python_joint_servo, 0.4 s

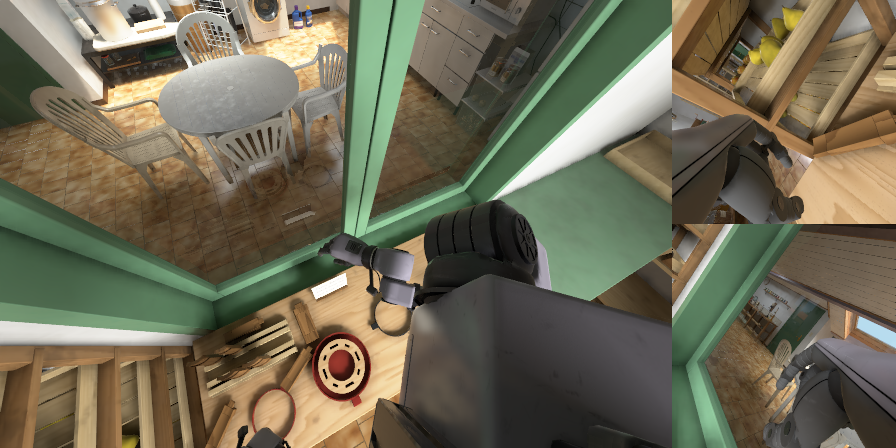R joints -54 -1 136 -22 -19 24, 270 -290 348, 47 -6 -88, 87 -12 47, 24, tips 15 20 124, 23 73 125, 5 44 75, -11 40 66, -27 38 60. L joints -8 -1 74 -48 -43 52, 402 340 105, -6 26 -96, -89 -46 -7, 20, tips 15 -22 124, 23 -70 125, 5 -44 74, -11 -40 66, -27 -37 60. Torso joints 723. Base. Head -73 62. Camera 179 -62 1017, 14 -45 -88, -96 -29 0
right.servo_j([-0.940, -0.012, 2.379, -0.385, -0.324, 0.416])
right.gripper.move(0.024)
right.move_thumb(0.015, 0.020, 0.124)
right.move_index(0.023, 0.073, 0.125)
right.move_middle(0.005, 0.044, 0.075)
right.move_ring(-0.011, 0.040, 0.066)
right.move_little(-0.027, 0.038, 0.060)
left.servo_j([-0.132, -0.026, 1.285, -0.838, -0.744, 0.907])
left.gripper.move(0.020)
left.move_thumb(0.015, -0.022, 0.124)
left.move_index(0.023, -0.070, 0.125)
left.move_middle(0.005, -0.044, 0.074)
left.move_ring(-0.011, -0.040, 0.066)
left.move_little(-0.027, -0.037, 0.060)
torso.move(0.723)
base.move(0.000, 0.000, 0.000)
head.move(-1.274, 1.079)

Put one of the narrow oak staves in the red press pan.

right.servo_j([-0.939, -0.016, 2.379, -0.385, -0.326, 0.411])
right.move_thumb(0.014, 0.019, 0.124)
right.move_index(0.023, 0.074, 0.125)
right.move_middle(0.005, 0.043, 0.075)
right.move_ring(-0.011, 0.041, 0.066)
left.servo_j([-0.134, -0.025, 1.287, -0.834, -0.742, 0.906])
left.move_thumb(0.015, -0.022, 0.125)
left.move_ring(-0.011, -0.040, 0.067)
base.move(-0.005, 0.004, -0.199)
